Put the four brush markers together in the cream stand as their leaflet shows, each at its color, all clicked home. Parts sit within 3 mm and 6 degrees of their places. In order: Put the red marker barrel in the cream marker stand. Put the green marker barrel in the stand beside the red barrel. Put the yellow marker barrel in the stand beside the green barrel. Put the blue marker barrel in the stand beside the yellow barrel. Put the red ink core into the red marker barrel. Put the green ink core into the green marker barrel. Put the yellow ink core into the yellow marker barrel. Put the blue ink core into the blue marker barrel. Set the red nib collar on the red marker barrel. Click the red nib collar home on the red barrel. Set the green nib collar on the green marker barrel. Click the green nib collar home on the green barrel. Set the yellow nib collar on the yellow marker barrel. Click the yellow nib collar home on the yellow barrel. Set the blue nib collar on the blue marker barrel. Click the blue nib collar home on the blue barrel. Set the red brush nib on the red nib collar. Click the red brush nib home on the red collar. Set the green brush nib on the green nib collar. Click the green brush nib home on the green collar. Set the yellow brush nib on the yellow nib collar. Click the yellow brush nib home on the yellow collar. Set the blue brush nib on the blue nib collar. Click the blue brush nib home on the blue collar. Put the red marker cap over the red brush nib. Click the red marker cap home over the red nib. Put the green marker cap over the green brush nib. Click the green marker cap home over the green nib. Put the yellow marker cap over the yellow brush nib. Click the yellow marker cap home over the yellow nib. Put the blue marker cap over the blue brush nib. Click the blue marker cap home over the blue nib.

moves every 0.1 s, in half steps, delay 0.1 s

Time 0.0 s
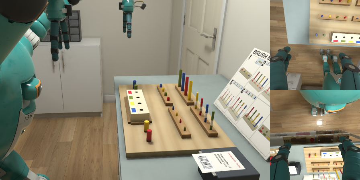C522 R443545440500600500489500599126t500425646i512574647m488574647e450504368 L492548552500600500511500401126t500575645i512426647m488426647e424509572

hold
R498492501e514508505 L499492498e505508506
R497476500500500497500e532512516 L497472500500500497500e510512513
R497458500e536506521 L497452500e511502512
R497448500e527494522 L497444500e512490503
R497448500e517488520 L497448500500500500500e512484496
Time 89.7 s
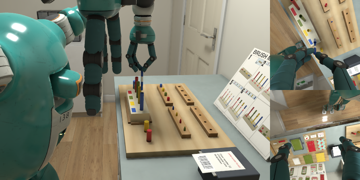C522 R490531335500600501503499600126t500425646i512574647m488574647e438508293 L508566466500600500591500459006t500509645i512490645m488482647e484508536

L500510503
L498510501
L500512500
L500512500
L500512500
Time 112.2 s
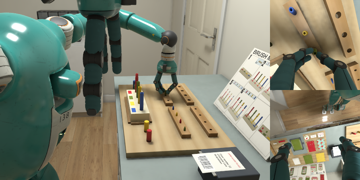C522 R490531335500600501503499600126t500425646i512574647m488574647e438508293 L536606517500600500591500459009t500511645i512488645m488483646e473529552

L465442476
L456442471
L453444468
L450448467
L449450466e478474507
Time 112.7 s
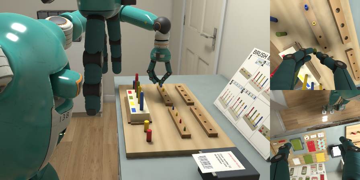C522 R490531335500600501503499600126t500425646i512574647m488574647e438508293 L526591510500600500591500459009t500511645i512488645m488483646e466522555

L448450464e477474502
L445452464
L442462463
R500496500500500500500 L445460464
L451478464
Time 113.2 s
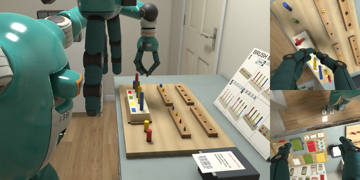C522 R490531335500600501503499600126t500425646i512574647m488574647e438508293 L511578500501600500591500459009t500511645i512488645m488483646e461517556

L460496473
L478512484
L494522495
L500520500
L500514500
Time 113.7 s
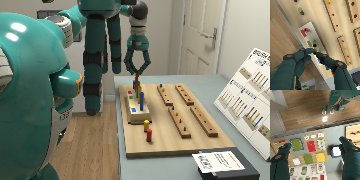C522 R490531335500600500503500600126t500425646i512574647m488574647e438508293 L504579495500600500591500459009t500511645i512488645m488482646e461517556

hold
L500504500
hold
hold
hold
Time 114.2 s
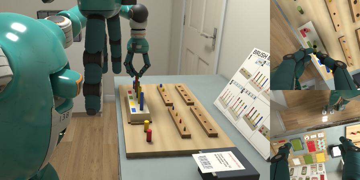C522 R490531335500600500503500600126t500425646i512574647m488574647e438508293 L504581495500600500591500459009t500511645i512488645m488482646e461517556

L502502503
L504506505
L504508505
L502506503
L500508500
L500512500
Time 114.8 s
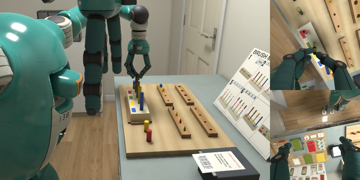C522 R490531335500600500503500600126t500425646i512574647m488574647e438508293 L505582496500600500591500459009t500511645i512488645m488483646e461518556

L500514500
L500512500
L500510500
L500506500
L498504501
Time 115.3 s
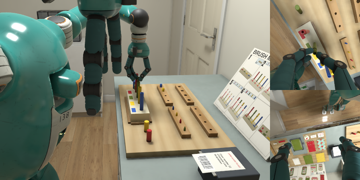C522 R490531335500600500503500600126t500425646i512574647m488574647e438508293 L505585496500600500591500459009t500511645i512488645m488483646e461519556

L498504501
hold
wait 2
Lt500499499i500502499
L500498500t500499500i500501500
Lt500502500i500498500m500498500
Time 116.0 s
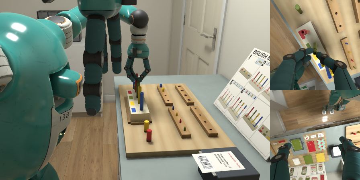C522 R490531335500600500503500600126t500425646i512574647m488574647e438508293 L505586496500600500591500459009t500511645i512488645m488482646e461519556

Lt500503500i500497500m500497500
L500498500t500504500i500496500m500495500
L500494500t500509500i500494500m500495500
L500488500i500495501m500498500
L498482501i500496501m500501500
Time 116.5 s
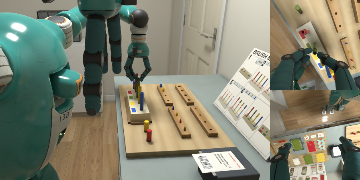C522 R490531335500600500503500600126t500425646i512574647m488574647e438508293 L505585496500600500591500459020t500517645i512483646m488478646e461518556

L494480505
L487482510t500501500i500498500
L481490514
L479498518i500499500
L485504514
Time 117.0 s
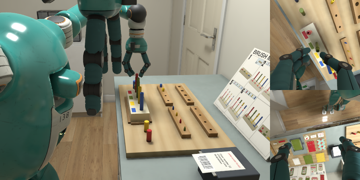C522 R490531335500600501503499600126t500425646i512574647m488574647e438508293 L501581499500600500591500459025t500521645i512479646m488479646e455517558

L494508505
L498512501
L500514500
L500516503
L497520502t500502501
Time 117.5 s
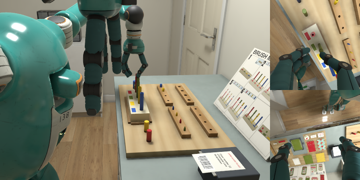C522 R490531335500600501503499600126t500425646i512574647m488574647e438508293 L500583500501600500591499459024t500520644i512479646m488479646e454517558

L495524504
L495526504t500504503
L494526505t500506504
hold
L495516504t500508505
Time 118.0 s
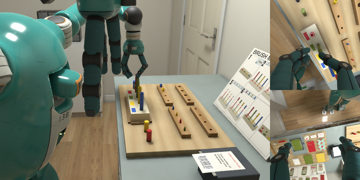C522 R489531335500600501503499600126t500425646i512574647m488574647e438508293 L500583500503600499591497459022t500518643i512479646m488479646e453517559

L497508502t500509505
L498498501
L502490499t500508503
L508490491
L515492486t500500499
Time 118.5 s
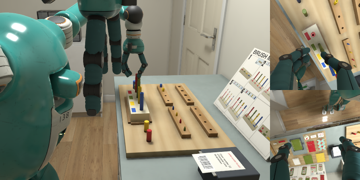C522 R490531335500600500503500600126t500425646i512574647m488574647e438508293 L500582500501600500591499459030t500527648i512479646m488479646e455517558

L518496484t500496498
L519500486t500495498
L513502490e515496494
Lt500498499
hold
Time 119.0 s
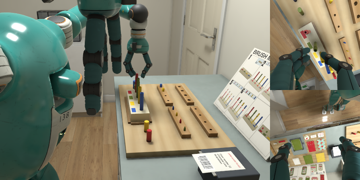C522 R490531335500600500503500600126t500425646i512574647m488574647e438508293 L504581497500600500591500459027t500523646i512479646m488479646e460517556

hold
L502512499t500496500i500504500m500504500
L502522499t500495500
L502524499i500504500m500505500
L500520500t500495500i500504500m500505500
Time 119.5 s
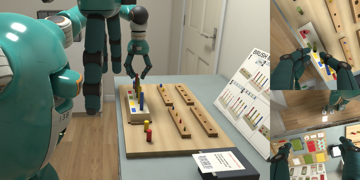C522 R490531335500600500503500600126t500425646i512574647m488574647e438508293 L504584496500600500591500459020t500519645i512482646m488482646e461518556

L500514500t500495500i500504500m500505500
Lt500495500i500504500m500505500
L500502500t500495500i500505500m500505500
L500502500t500495500i500504500m500505500
Lt500495500i500505500m500505500
